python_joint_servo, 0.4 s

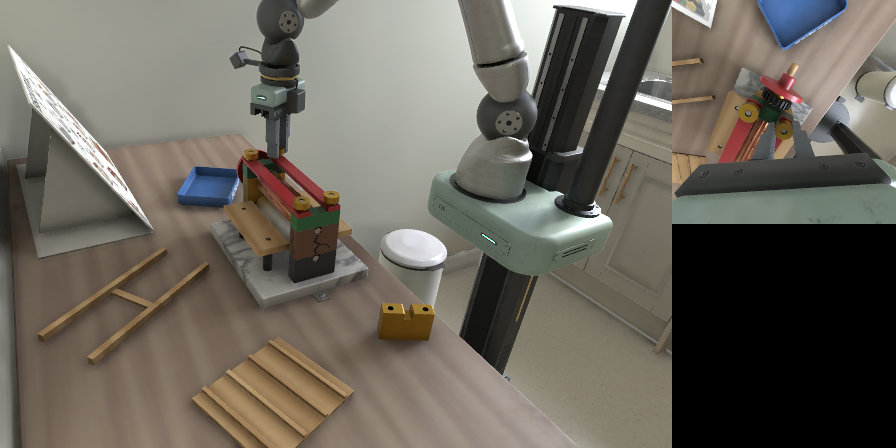R joints 43 21 32 109 -14 54 -129, 488 -128 168, 0 0 -100, -82 -57 0, 23. Torso joints 499. Base. Camera 851 637 506, -48 -72 -50, -86 51 8
arm.servo_j([0.744, 0.369, 0.564, 1.895, -0.237, 0.945, -2.243])
arm.gripper.move(0.023)
torso.move(0.499)
base.move(0.000, 0.000, 0.000)

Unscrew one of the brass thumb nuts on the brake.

arm.servo_j([0.777, 0.374, 0.606, 1.900, -0.262, 0.939, -2.444])
arm.gripper.move(0.036)
